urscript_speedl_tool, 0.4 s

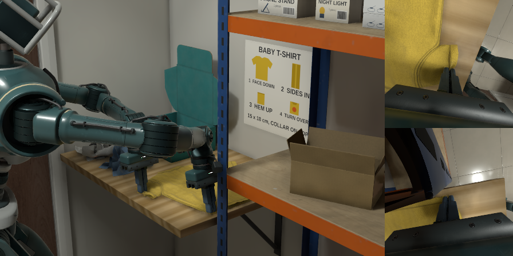R 45 738 1502, 15 97 -17, -77 1 -63, 2. L -163 739 1645, 7 100 -7, -77 0 -64, 3. Base. Camera 754, 0 31 95, 100 1 0

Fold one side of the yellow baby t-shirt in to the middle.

speedl(in_tool([0.002, -0.005, -0.014, -0.04, 0.03, 0.01]), a=5) # right
rq_move(255) # right
speedl(in_tool([0.002, -0.010, -0.039, 0.00, 0.03, 0.00]), a=5) # left
rq_move(251) # left
set_base([0.000, 0.000, 0.000])
